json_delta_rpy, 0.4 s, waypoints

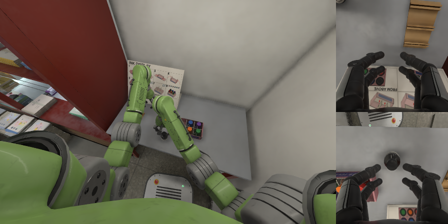R 402 70 83, 0 0 -100, 13 99 0, 46, tips 18 -31 146, 18 31 146, -18 31 147, -18 -31 146. L 563 205 112, 0 0 -100, 13 99 0, 33, tips 19 24 147, 18 -25 147, -18 -24 146, -18 24 147. Base. Camera 104 10 721, 56 7 -82, 13 -99 0

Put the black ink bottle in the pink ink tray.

{"right": {"position": {"x": 1.8, "y": 0.8, "z": -21.4}, "rotation": {"roll": 0.1, "pitch": 0.0, "yaw": 0.0}, "grip": 0.18, "thumb": {"thumb_x": 0.0, "thumb_y": 8.7, "thumb_z": 0.0}, "index": {"index_x": 0.0, "index_y": -9.7, "index_z": -0.9}, "middle": {"middle_x": 0.0, "middle_y": -10.8, "middle_z": -0.9}, "ring": {"ring_x": 0.0, "ring_y": 9.7, "ring_z": -0.9}}, "left": {"position": {"x": 0.2, "y": 0.0, "z": -0.2}, "rotation": {"roll": 0.1, "pitch": 0.0, "yaw": 0.0}, "grip": 0.38, "thumb": {"thumb_x": 0.0, "thumb_y": 7.2, "thumb_z": 0.0}, "index": {"index_x": 0.0, "index_y": -7.4, "index_z": 0.0}, "middle": {"middle_x": 0.0, "middle_y": -8.1, "middle_z": 0.0}, "ring": {"ring_x": 0.0, "ring_y": 8.2, "ring_z": 0.0}}, "base": {"forward": 0.0, "left": -0.1, "turn_left": 0.0}}
